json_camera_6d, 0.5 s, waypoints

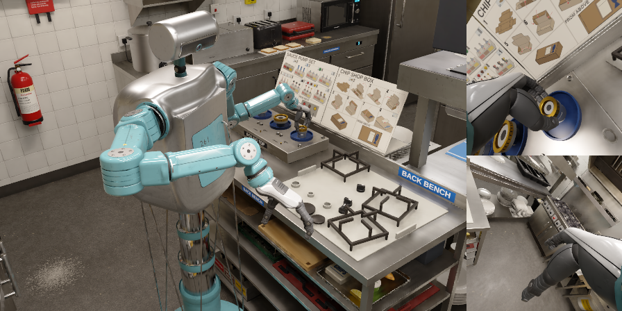R 133 177 1114, 5 88 47, 89 18 -43, 96, tips 15 -12 123, 21 106 124, 4 106 125. L 325 -135 2094, 5 88 47, -75 35 -57, 46, tips 15 -16 124, 21 -77 125, 4 -77 125. Base. Camera 1006, -5 -88 -47
{"right": {"position": [0.133, 0.177, 1.114], "rotation": [0.458, -0.440, 0.773, 0.888, 0.175, -0.426], "gripper": 0.096, "thumb": [0.015, -0.012, 0.123], "index": [0.021, 0.106, 0.124], "middle": [0.004, 0.106, 0.125]}, "left": {"position": [0.325, -0.135, 2.094], "rotation": [0.665, 0.323, -0.673, -0.745, 0.348, -0.569], "gripper": 0.046, "thumb": [0.015, -0.016, 0.124], "index": [0.021, -0.077, 0.125], "middle": [0.004, -0.077, 0.125]}, "base": [0.000, 0.000, 0.000]}

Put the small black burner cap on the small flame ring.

{"right": {"position": [0.133, 0.177, 1.114], "rotation": [0.458, -0.440, 0.773, 0.888, 0.175, -0.426], "gripper": 0.096, "thumb": [0.015, -0.012, 0.123], "index": [0.021, 0.106, 0.124], "middle": [0.004, 0.106, 0.125]}, "left": {"position": [0.325, -0.140, 2.091], "rotation": [0.665, 0.323, -0.673, -0.745, 0.348, -0.569], "gripper": 0.055, "thumb": [0.015, -0.011, 0.124], "index": [0.021, -0.082, 0.125], "middle": [0.004, -0.082, 0.125]}, "base": [0.000, 0.000, 0.000]}
